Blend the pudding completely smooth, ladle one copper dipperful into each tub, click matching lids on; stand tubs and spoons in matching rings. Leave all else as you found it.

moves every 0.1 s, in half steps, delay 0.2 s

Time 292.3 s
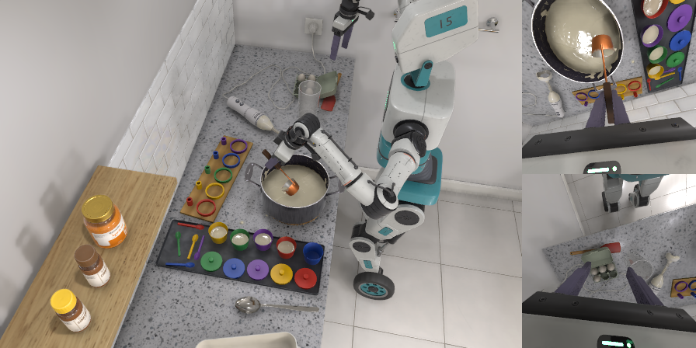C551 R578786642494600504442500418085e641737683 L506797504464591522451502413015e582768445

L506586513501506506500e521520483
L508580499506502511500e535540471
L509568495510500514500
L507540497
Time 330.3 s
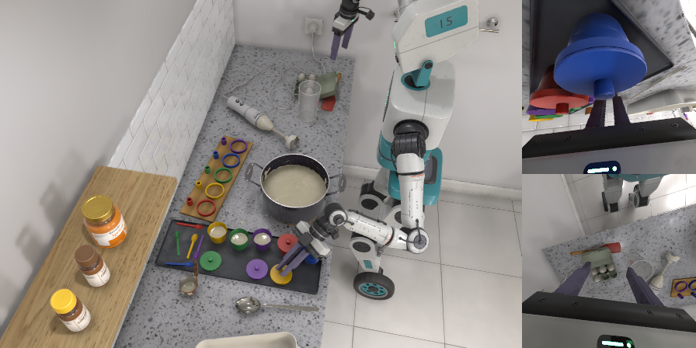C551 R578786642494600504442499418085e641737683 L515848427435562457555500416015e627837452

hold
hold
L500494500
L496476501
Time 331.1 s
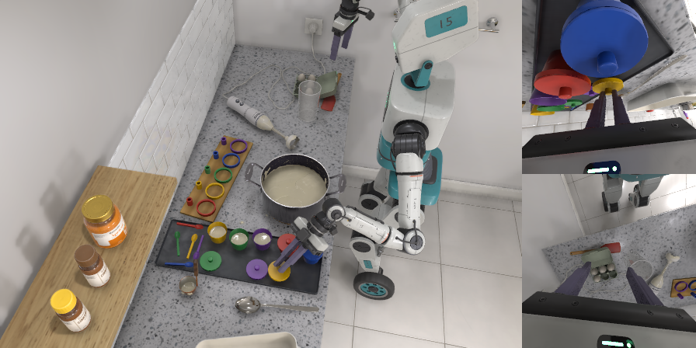C551 R578786642494600504442500418085e641737683 L510839429435563457554499416015e619832448

L405466537500512500500e422442479
L402476545502516502500e428440484
L402482553502518502500e431440491
L405484560500520502500e433450501
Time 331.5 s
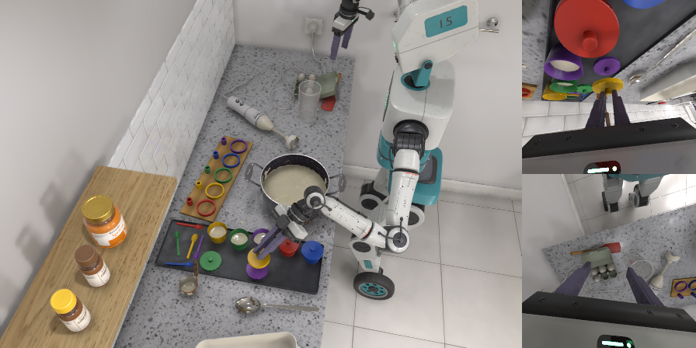C551 R578786642494600504442500418085e641737683 L490831437433563462548499412015e602819443

L412484567500524502500
L417484576502528500500
L424482581502532500500
L432484582502532502500
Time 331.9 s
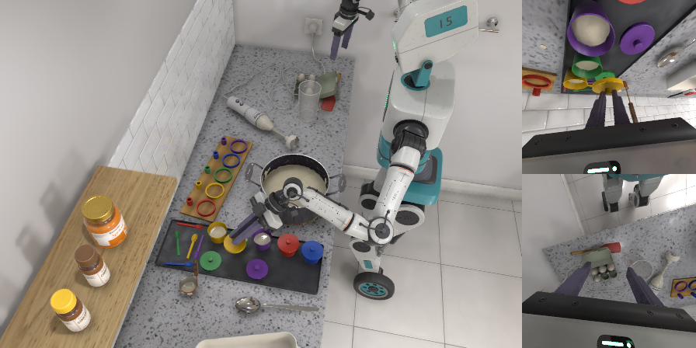C551 R578786642494600504442500418085e641737683 L472827450428564473533498406015e587811446

L451488565502524502500
L471492544500514502500
L486496522500508502500
hold
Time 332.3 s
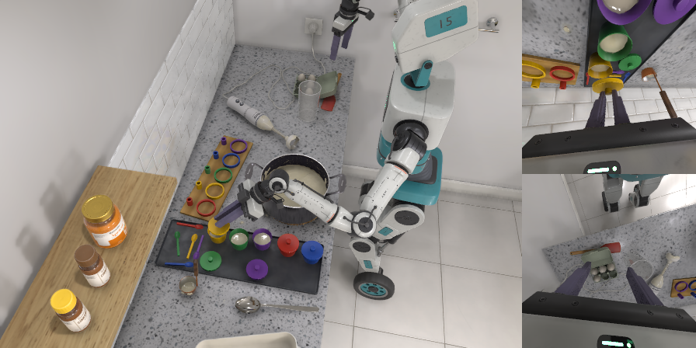C551 R578786642494600504442500418085e641737683 L461824463424563487517499401015e578813453

hold
hold
L498518500
L496536501
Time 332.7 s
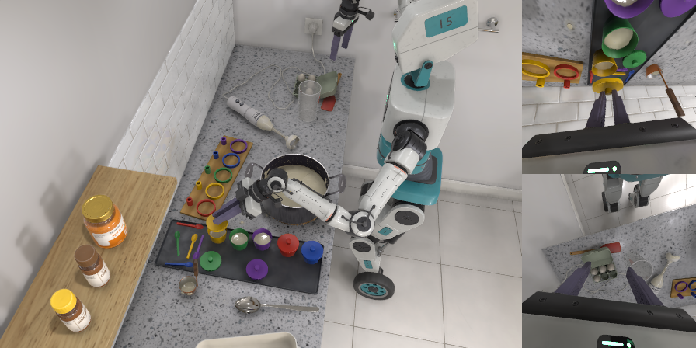C551 R578786642494600504442500418085e641737683 L460824464423563488515499401015e577813453

L495550503
L498554502
L500550502
L500544500
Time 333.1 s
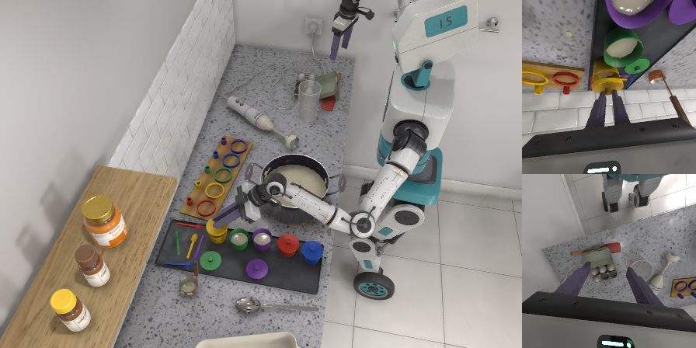C551 R578786642494600504442500418085e641737683 L459834465423563488515499401015e579817453

L502546498
L502558498
L502568498
L502576498
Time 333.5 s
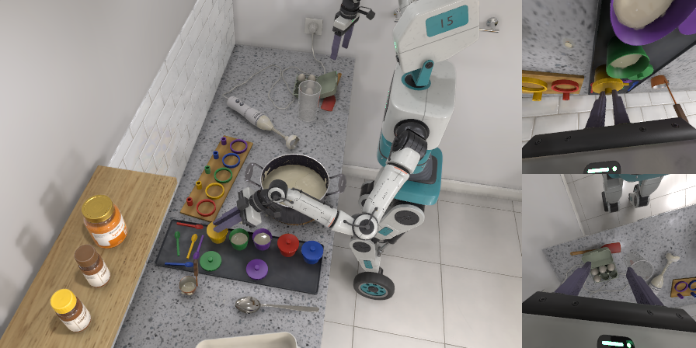C551 R579786642493600504442499418085e641737683 L459837465420559488515499401015e582819453

L502578498
hold
hold
hold
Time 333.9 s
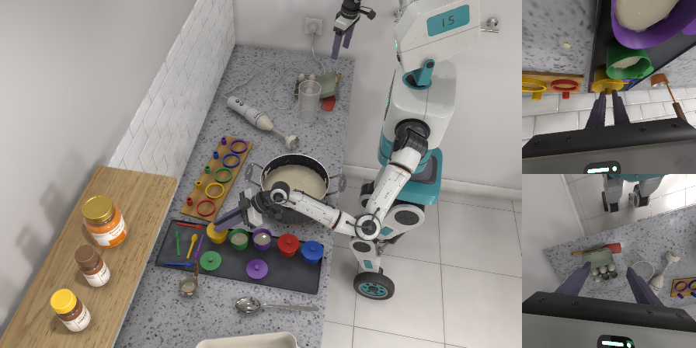C551 R580786643493600504442499418085e641737683 L459837465419557487515499401015e583820453

L502560498
L502540498
L502520498
L502504498502500486525
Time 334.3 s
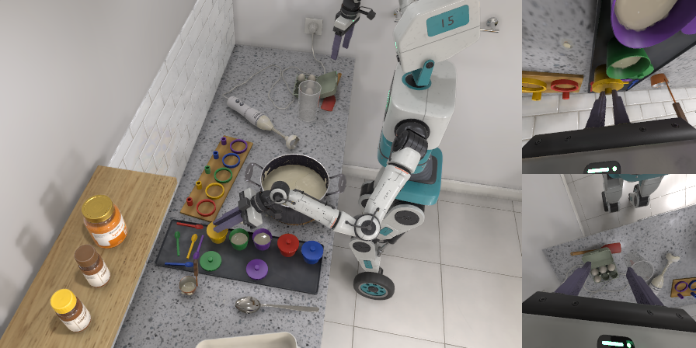C551 R579786642493600504442499418085e641737683 L459837465420558488515499401015e582819453

L502500498
hold
L502500500
hold
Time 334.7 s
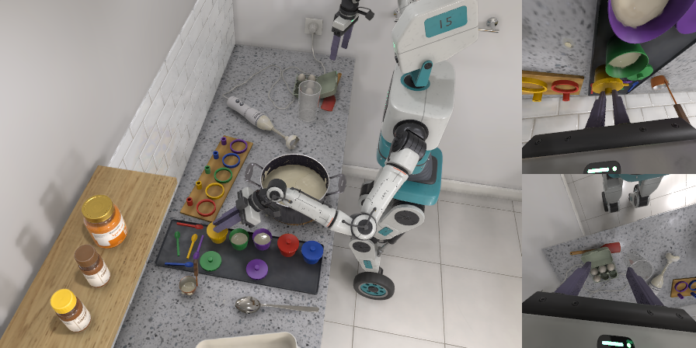C551 R578786642494600504442500418085e641737683 L460837465423563488515499401036e580818453

hold
L498498500
L498488500
L498480498
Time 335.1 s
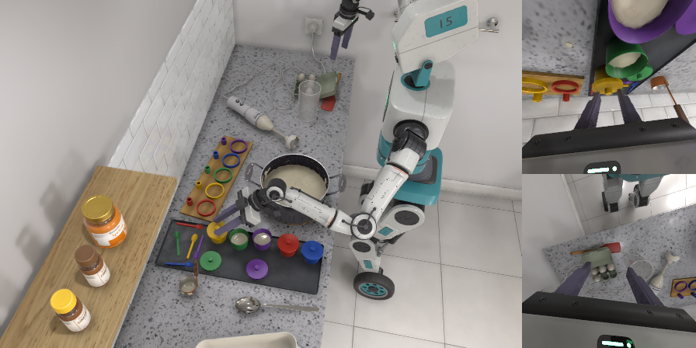C551 R578786642494600504442500418085e641737683 L460837465424563488515499401040e580818453

L496476485503500496500
L493482468503502492500
L491500444504502487500
L490522425505502483500
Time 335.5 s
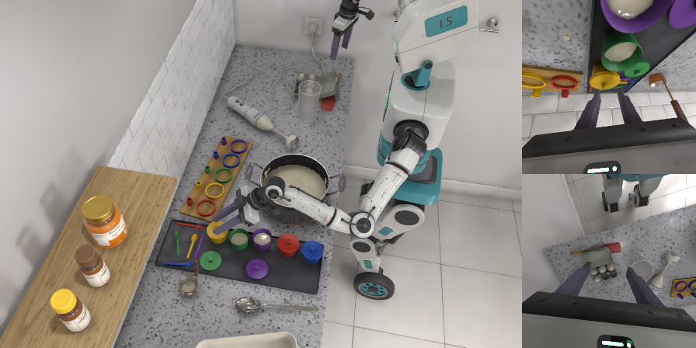C551 R578786642494600504442500418085e641737683 L459833461425566489514500401040e578815453

L491530418503500480500
L492530422501496480500
L495522442499496484500
L500514465498496489500
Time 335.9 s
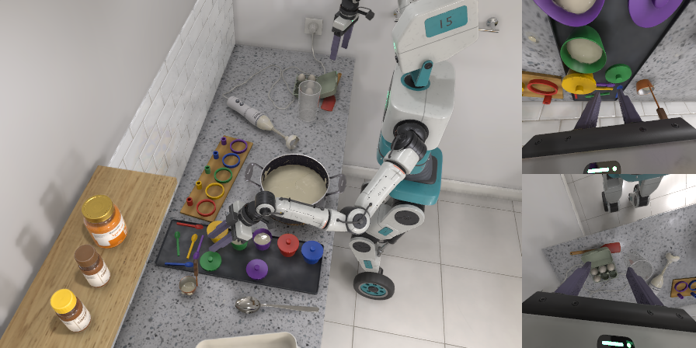C551 R578786642494600504442500418085e641737683 L457838445435576492514501401040e571810456

L501506484
hold
hold
hold
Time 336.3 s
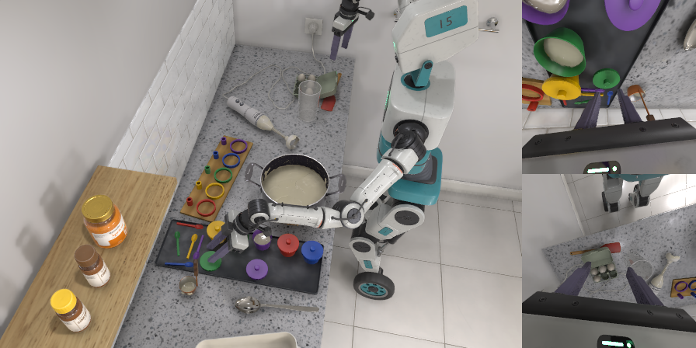C551 R578786642494600504442500418085e641737683 L456840440439579490516500401040e569808458

L496512499
L492526499
L490538500
L492542501
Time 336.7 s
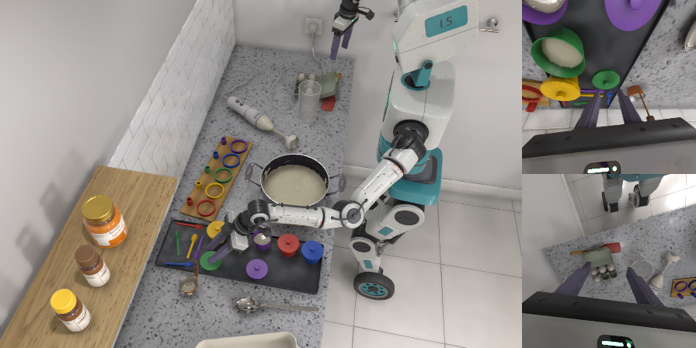C551 R578786642494600504442500418085e641737683 L456843440439579490516499401040e568808459

L494532501
L496518499
L498508500
hold
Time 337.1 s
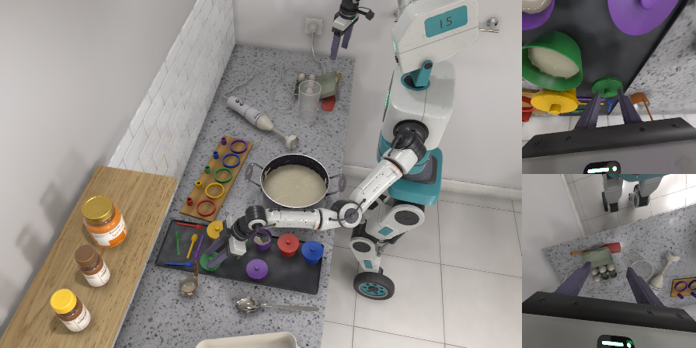C551 R578786642494600504442500418085e641737683 L454849440439579490516499401040e568810460

L500502500500500498500
L500502500500500498460
hold
hold
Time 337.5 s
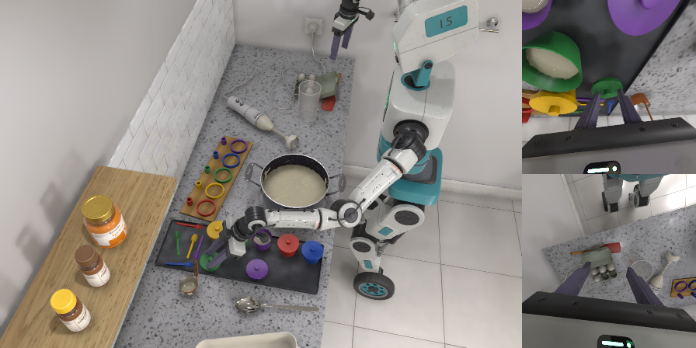C551 R578786642494600504442500418085e641737683 L454849440440579490516499401040e567810461

hold
hold
hold
hold
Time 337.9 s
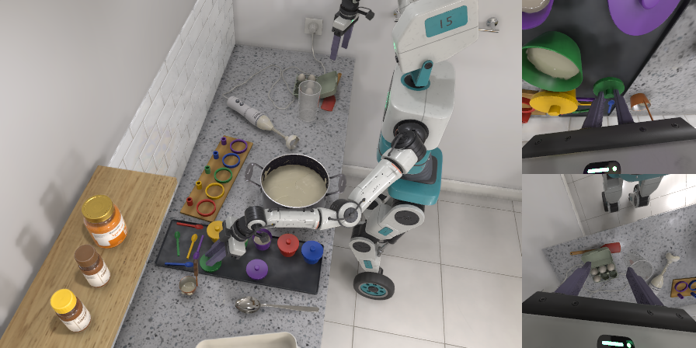C551 R578786642494600504442500418085e641737683 L454849440440579490516499401016e567810461

hold
hold
hold
hold
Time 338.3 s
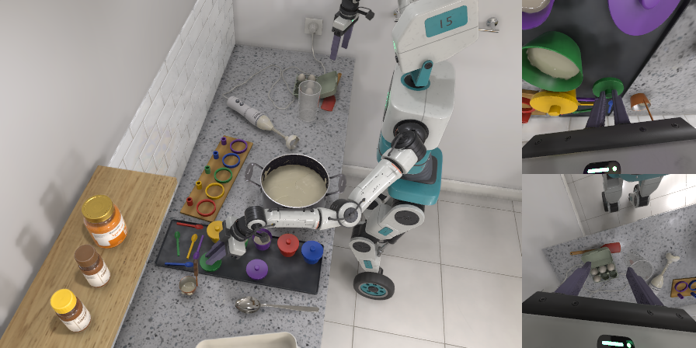C551 R578786642494600504442500418085e641737683 L454849440440579490516499401015e567810461

L502492500
L504478501500498500500
L511456506500492500500
L522440512500486500500
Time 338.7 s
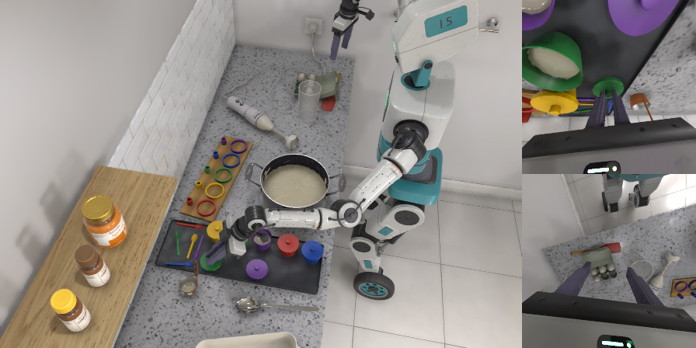C551 R578786642494600504442500418085e641737683 L455848440440579489517499401015e568810460

L539436521500478500500
L552438527500472500500
L561448534500470498500
L564458541500470498500
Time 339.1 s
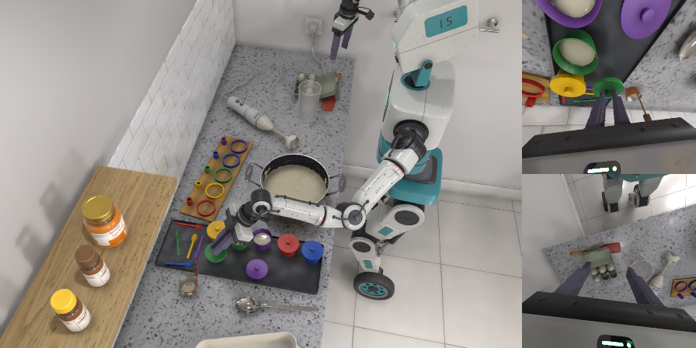C551 R578786642494600504442500418085e641737683 L463834444442579480532499405015e571809456

L561468546500472498500e507498493
L553476545500474498500
L537484536500480498500
L520492526502488498500
